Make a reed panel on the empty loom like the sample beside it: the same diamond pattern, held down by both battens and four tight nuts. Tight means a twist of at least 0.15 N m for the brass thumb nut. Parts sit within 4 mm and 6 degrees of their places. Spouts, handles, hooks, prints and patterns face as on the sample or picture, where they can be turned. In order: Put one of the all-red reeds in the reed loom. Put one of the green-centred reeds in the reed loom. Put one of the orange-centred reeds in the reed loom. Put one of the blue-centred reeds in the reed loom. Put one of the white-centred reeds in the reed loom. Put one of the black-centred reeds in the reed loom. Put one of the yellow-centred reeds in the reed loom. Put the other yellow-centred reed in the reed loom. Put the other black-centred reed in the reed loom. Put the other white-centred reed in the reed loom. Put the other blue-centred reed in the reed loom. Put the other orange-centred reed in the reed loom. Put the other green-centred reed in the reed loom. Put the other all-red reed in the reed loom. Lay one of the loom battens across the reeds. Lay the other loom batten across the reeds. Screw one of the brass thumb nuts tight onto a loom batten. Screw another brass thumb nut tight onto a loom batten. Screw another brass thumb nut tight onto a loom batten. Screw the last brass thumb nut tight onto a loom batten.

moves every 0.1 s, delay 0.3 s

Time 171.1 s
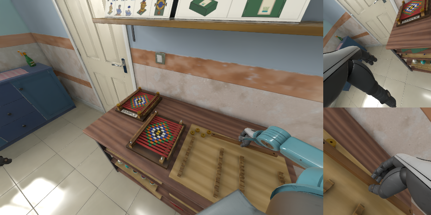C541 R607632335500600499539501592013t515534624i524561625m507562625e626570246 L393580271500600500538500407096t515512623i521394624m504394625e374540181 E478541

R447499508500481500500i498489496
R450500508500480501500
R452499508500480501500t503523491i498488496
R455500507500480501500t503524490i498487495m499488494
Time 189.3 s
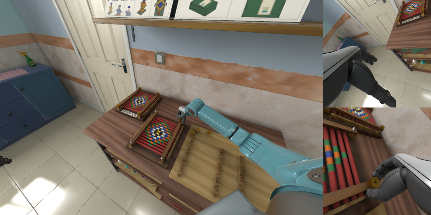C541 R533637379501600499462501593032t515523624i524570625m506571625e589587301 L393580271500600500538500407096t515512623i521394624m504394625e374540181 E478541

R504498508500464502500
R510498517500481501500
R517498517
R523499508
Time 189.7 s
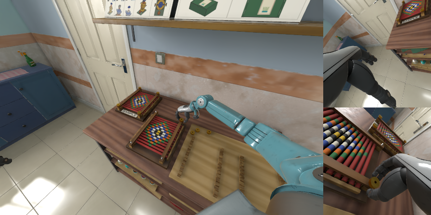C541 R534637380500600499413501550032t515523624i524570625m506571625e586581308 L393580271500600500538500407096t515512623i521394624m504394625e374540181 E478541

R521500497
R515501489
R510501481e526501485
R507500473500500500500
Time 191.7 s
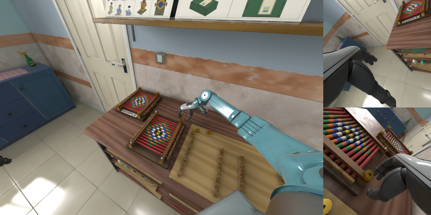C541 R540636384499600500409500541036t515523624i524576626m507572626e586579310 L393580271500600500538500407096t515512623i521394624m504394625e374540181 E478541

R498500470
R485499476i501500500
R477501485i501502501
R477502494
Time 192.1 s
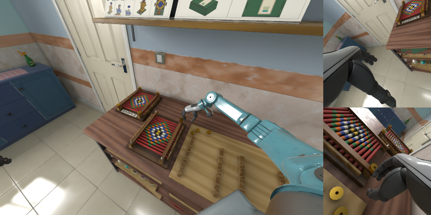C541 R545637376500600500409500541031t515523624i523569625m506571625e595580303 L393580271500600500538500407096t515512623i521394624m504394625e374540181 E478541

R480502502m501506502
R484502509i500501500m501508502
R490502517m500508502
R495501525m500506502
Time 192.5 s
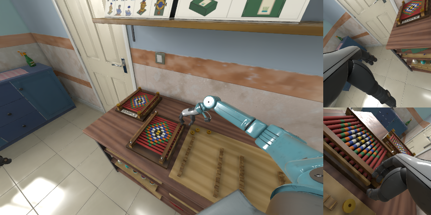C541 R537636371500600500409500541029t515523624i524570626m506565623e594581303 L393580271500600500538500407096t515512623i521394624m504394625e374540181 E478541

R499501523
R500501512m499500500
Rm499497499
Rm500496499
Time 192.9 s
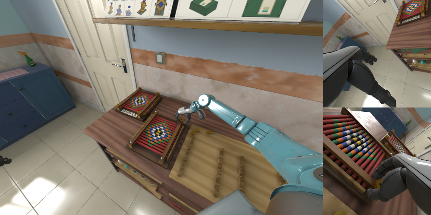C541 R534637378500600499409500541034t515523624i524571625m507575626e586581308 L393580271500600500538500407096t515512623i521394624m504394625e374540181 E478541

Rm500497499
R500500501500497500500
R500501501500482500500
R500500499500469500500
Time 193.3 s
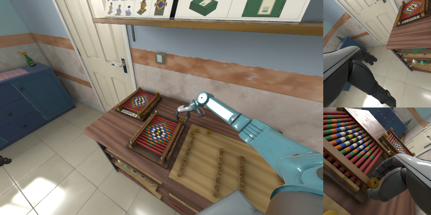C541 R534637380500600499409500541033t515523624i524571625m506572626e585581309 L393580271500600500538500407096t515512623i521394624m504394625e374540181 E478541

R500499487501475500500
R503498475501489500500
R514499475
R522499485
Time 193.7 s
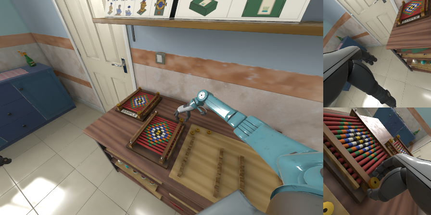C541 R534637379500600500401500514033t515523624i524571625m506571625e580579312 L393580271500600500538500407096t515512623i521394624m504394625e374540181 E478541

R523500499
R519501508499500500500
R508500508
R497500504
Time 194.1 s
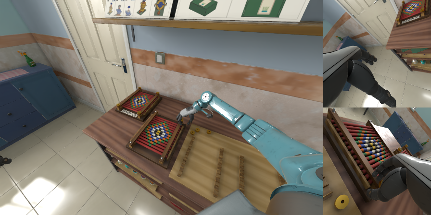C541 R540636372500600501400500510033t515523624i524571625m506571625e589580307 L393580271500600500538500407096t515512623i521394624m504394625e374540181 E478541

R488501501e497498502
R483501500
R481500503m499506502
R482501509m499507503
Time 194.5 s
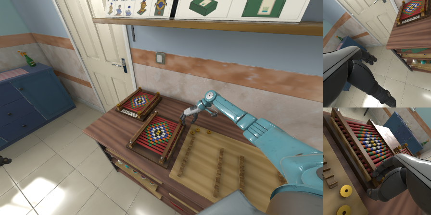C541 R542637373500600500400500509031t515523624i524571625m507567624e588579309 L393580271500600500538500407096t515512623i521394624m504394625e374540181 E478541

R485501518m499508502
R490502524
R494501517m499501500
R497500506m500498500
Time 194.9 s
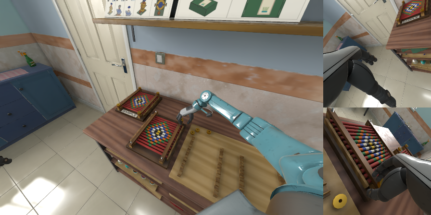C541 R536637375500600500400500509033t515523624i524571625m507572626e582579312 L393580271500600500538500407096t515512623i521394624m504394625e374540181 E478541

hold
Rm501497499
hold
Rt500505500i500495500m500494499
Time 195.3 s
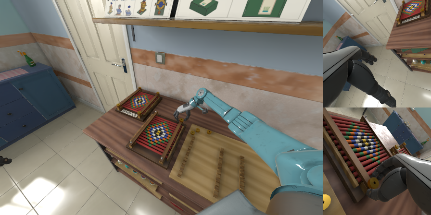C541 R533637380500600500400500510034t515523624i524571625m506573626e576577315 L393580271500600500538500407096t515512623i521394624m504394625e374540181 E478541

Rt500509500m500492500
R500500500500501500500t500506500i500495500m500495500
Rt500500501i500494500m500496500
R500501500500508500500t501506499i499496499m500497499
